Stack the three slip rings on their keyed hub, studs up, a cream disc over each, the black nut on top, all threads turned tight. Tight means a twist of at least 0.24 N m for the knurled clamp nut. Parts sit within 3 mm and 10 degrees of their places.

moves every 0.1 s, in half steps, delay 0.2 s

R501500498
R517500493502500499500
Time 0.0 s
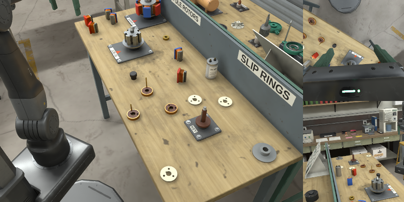C545 R413632509500600500412500548110e391585420

R540500485507498498500
R562512475510498495500
R576532469511498493500
R578554469511498493500
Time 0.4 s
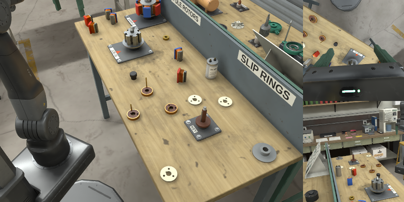C545 R419632507501600503412499547110e391585418

R573570472510498495500
R568576475510498495500
R566576476511498493500
R564578473511498493500
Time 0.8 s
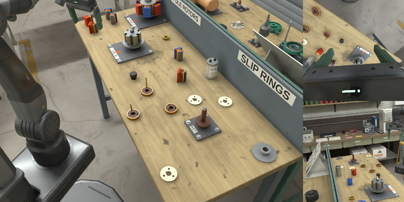C545 R436645501505599511411499546110e390585413

R564578473510498495472
R566578476510500495500
R566578476510500495500
R564578475510498495500
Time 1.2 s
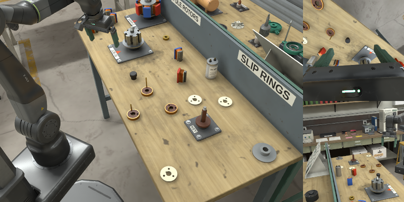C545 R450662495509598519410499544110e389585413

R564576475510498495500
R566578476508498494500
R566578476510498495500
R564578475510498495500
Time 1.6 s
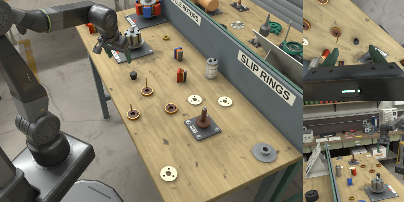C545 R465679489512596527410499543082e392585419

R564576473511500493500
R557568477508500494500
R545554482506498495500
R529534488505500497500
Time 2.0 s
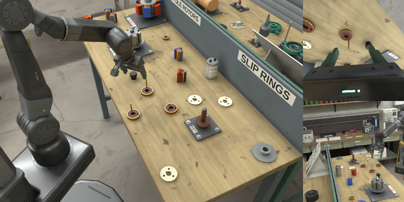C545 R479697484515593534409500542082e403586428

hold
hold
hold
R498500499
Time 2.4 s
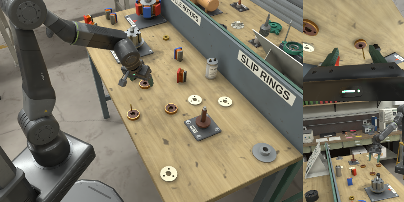C545 R484703482517591537409500542082e411587432

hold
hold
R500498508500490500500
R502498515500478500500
